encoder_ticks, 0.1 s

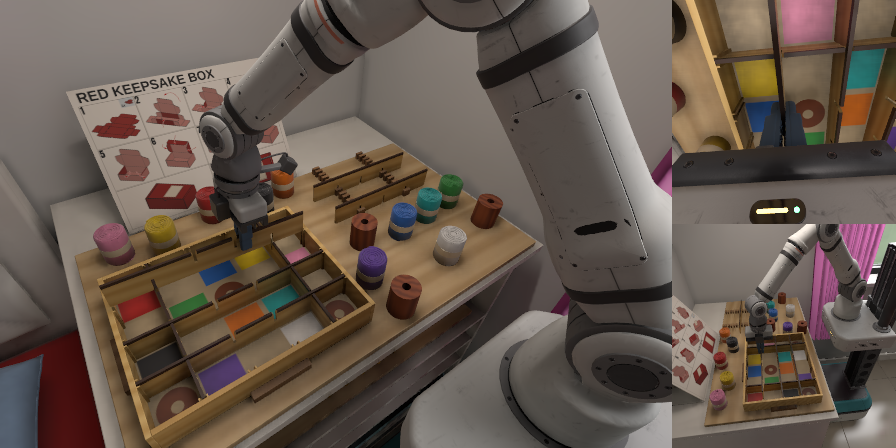R joints -26 34 102 3 43 113, 546 246 100, 0 4 -100, -100 0 0, 3. Torso joints 520. Base. Camera 75 399 593, 58 -44 -68, -57 -82 5
1753,2434,3205,2085,2541,3338,3,520,0,0,2048

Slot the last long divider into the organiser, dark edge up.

1756,2436,3208,2087,2534,3331,0,520,0,0,2048
